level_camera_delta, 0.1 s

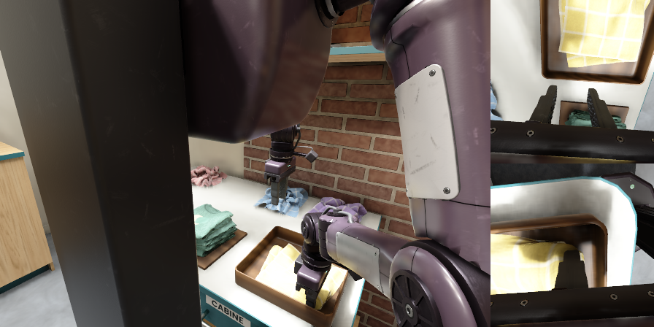R 165 507 460, -1 100 0, -56 0 -83, 0. L 106 334 677, 0 100 0, -56 0 -83, 41. Base. Camera 530, 0 32 95, 100 -1 0

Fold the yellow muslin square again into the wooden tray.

R501502499500500500500 B500500500
